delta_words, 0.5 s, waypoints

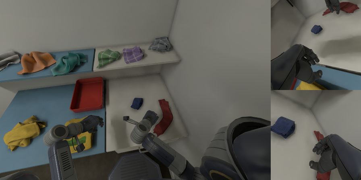R 85 662 266, 10 98 18, 53 -21 83, 27, tips 15 26 125, 21 68 125, 4 68 125, -12 68 122, -28 70 109. L -228 638 202, 6 100 7, -64 9 -76, 23, tips 15 -28 124, 21 -66 125, 4 -66 125, -12 -66 121, -28 -68 109. Base. Head -10 52. Camera 1490, 0 79 61, 100 0 0

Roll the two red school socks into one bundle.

R right 55 down 18 near 48 tipnear 6 cw 6 tipleft 4t500500500i500500500m500500500r500500500l500500500 L right 1 open 1t500500500m500501500r500500500l500500499 B500500500
